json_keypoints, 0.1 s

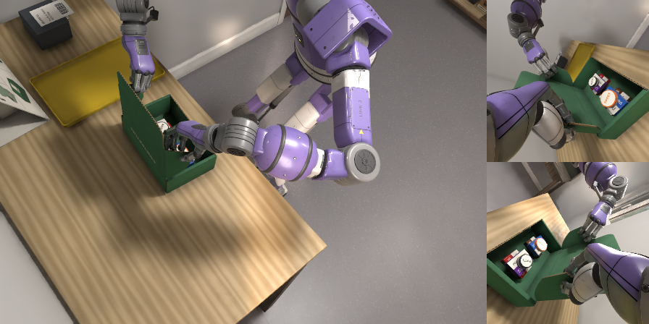R 557 0 196, 45 12 -88, -15 99 5, 0, tips 20 46 120, 24 58 124, 5 58 124, -12 65 120. L 521 235 194, 46 2 -89, -14 99 -5, 1, tips 15 -35 121, 20 -47 120, 4 -56 123, -12 -74 121. Base. Camera 758 766 1201, -32 -39 -87, -88 45 13
{"right": {"points": [502.1, -14.8, 301.8, 558.2, -10.2, 195.3, 555.1, 9.5, 196.4], "thumb": [19.5, 46.0, 119.6], "index": [24.0, 57.6, 124.2], "middle": [4.7, 57.9, 123.6], "ring": [-11.9, 65.1, 120.0]}, "left": {"points": [465.5, 232.5, 300.7, 519.8, 245.7, 194.0, 522.7, 224.7, 194.9], "thumb": [15.3, -35.1, 120.7], "index": [20.0, -47.1, 120.2], "middle": [4.4, -55.6, 123.0], "ring": [-12.3, -74.4, 121.0]}, "base": [0.0, 0.0, 0.000]}

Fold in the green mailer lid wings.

{"right": {"points": [498.2, -3.8, 302.8, 554.1, 1.0, 196.2, 553.2, 20.8, 198.6], "thumb": [19.3, 68.5, 106.9], "index": [19.9, 38.3, 115.3], "middle": [4.7, 52.0, 121.0], "ring": [-11.9, 64.0, 120.1]}, "left": {"points": [464.6, 222.5, 301.3, 519.0, 233.9, 194.5, 524.0, 214.7, 196.8], "thumb": [17.8, -53.7, 113.8], "index": [19.0, -34.7, 115.9], "middle": [4.8, -42.1, 118.4], "ring": [-12.5, -70.2, 121.1]}, "base": [-0.1, 0.1, 0.000]}
